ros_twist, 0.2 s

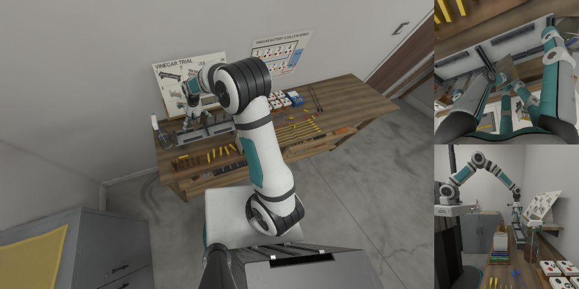R 614 265 216, 11 6 -99, 86 50 13, 0, tips 0 -6 145, 90 -29 145, 6 6 148, -6 6 148, -99 -32 141. Base. Head -5 58. Camera 11 182 892, 52 -5 -85, -9 -100 0

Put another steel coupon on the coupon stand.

twist: {linear: {x: 0.119, y: -0.056, z: -0.019}, angular: {x: 0.00, y: -0.03, z: -0.84}}
gripper: {position: 0.000}
thumb: {thumb_x: 0.000, thumb_y: 0.000, thumb_z: 0.000}
index: {index_x: 0.000, index_y: 0.000, index_z: 0.000}
middle: {middle_x: 0.000, middle_y: 0.000, middle_z: 0.000}
ring: {ring_x: 0.000, ring_y: 0.000, ring_z: 0.000}
little: {little_x: 0.000, little_y: 0.000, little_z: 0.000}
cmd_vel: {linear: {x: 0.000, y: 0.000}, angular: {z: 0.00}}
head: {pan: 0.00, tilt: 0.00}
